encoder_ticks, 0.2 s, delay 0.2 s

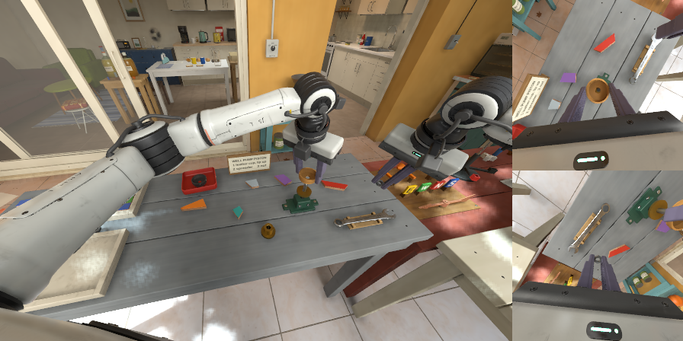R joints 91 48 -81 97 -102 88 -97, 560 -249 161, 31 0 -95, 55 82 17, 16. L joints 84 6 -73 77 -111 90 37, 553 -50 156, 27 -16 -95, -50 -86 0, 54. Torso joints 388. Base. Head 13 42. Camera 152 19 504, 73 17 -67, 23 -97 0
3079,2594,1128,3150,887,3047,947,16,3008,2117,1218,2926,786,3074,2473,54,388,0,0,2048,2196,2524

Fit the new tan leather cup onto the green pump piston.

3079,2594,1128,3150,887,3047,947,10,2982,2121,1204,2928,773,3051,2474,52,388,0,0,2048,2195,2523
